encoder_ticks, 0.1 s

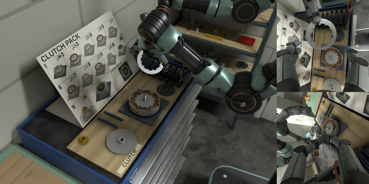R joints 42 -9 54 51 -95 74, 597 46 195, -11 84 -53, 40 -45 -80, 0, tips 0 -7 144, 12 6 146, -12 6 146. L joints 26 3 96 34 -106 4, 575 139 206, 22 -50 -84, -95 8 -29, 119, tips 0 69 146, 12 -68 147, -12 -68 147. Torso joints 943. Base. Camera 302 886 757, 29 -69 -67, -92 -40 1
2523,1941,2665,2630,970,2894,0,0,-7,144,12,6,146,-12,6,146,2349,2083,3145,2437,846,2095,119,0,69,146,12,-68,147,-12,-68,147,943,0,0,2048

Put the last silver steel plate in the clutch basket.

2562,1934,2595,2629,967,2976,0,0,11,135,12,-9,138,-12,-8,139,2351,2067,3143,2420,845,2092,120,0,70,146,12,-68,147,-12,-68,147,943,0,0,2048
